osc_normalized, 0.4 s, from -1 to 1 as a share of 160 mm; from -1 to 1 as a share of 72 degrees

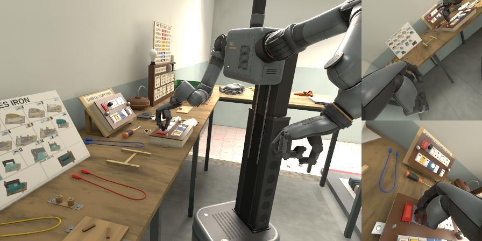R 472 -75 79, 0 0 -100, 57 -82 0, 12, tips 17 30 123, 25 59 124, 6 58 125, -14 43 57. L 349 608 201, 0 -1 -100, -77 64 0, 11, tips 17 -27 108, 26 -66 109, 6 -44 75, -13 -40 67. Base. Camera 817 999 463, -36 -88 -30, -93 36 6

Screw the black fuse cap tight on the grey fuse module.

[0.003, 0.004, 0.007, -0.001, -0.001, 0.262, 0.62, -0.003, -0.039, 0.007, 0.001, 0.038, 0.008, 0.000, 0.035, 0.008, 0.000, -0.011, 0.000, 0.000, 0.000, 0.000, 0.000, 0.000, 0.000, 0.77, 0.000, 0.000, 0.000, 0.000, 0.000, 0.000, 0.000, 0.000, 0.000, 0.000, 0.000, 0.000, 0.000, 0.000, 0.000]
